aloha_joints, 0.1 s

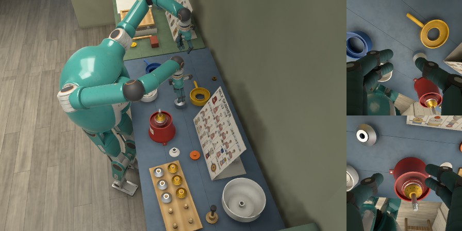R joints 117 16 -90 75 113 -78 126, 405 128 252, 0 0 -100, 68 -73 -1, 64, tips 0 -41 146, 12 39 147, -12 40 146. L joints 116 108 -100 117 -71 91 4, 332 423 324, 0 1 -100, 91 -42 0, 33, tips 0 26 145, 12 -25 146, -12 -24 146. Torso joints 486. Base. Camera 862 -899 1470, -27 57 -78, 92 39 -4
[2.032, 1.891, -1.740, 2.035, -1.243, 1.589, 0.072, 0.26, 0.000, 0.026, 0.145, 0.012, -0.025, 0.146, -0.012, -0.024, 0.146, 2.035, 0.278, -1.566, 1.314, 1.967, -1.359, 2.204, 0.50, 0.000, -0.041, 0.146, 0.012, 0.039, 0.147, -0.012, 0.040, 0.146, 0.486, 0.000, 0.000, 0.000]

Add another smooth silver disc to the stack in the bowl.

[2.032, 1.892, -1.740, 2.036, -1.243, 1.590, 0.072, 0.26, 0.000, 0.025, 0.145, 0.012, -0.025, 0.146, -0.012, -0.025, 0.146, 1.999, 0.434, -1.628, 1.459, 1.956, -1.302, 2.296, 0.51, 0.000, -0.041, 0.146, 0.012, 0.040, 0.147, -0.012, 0.040, 0.147, 0.486, 0.000, 0.000, 0.000]
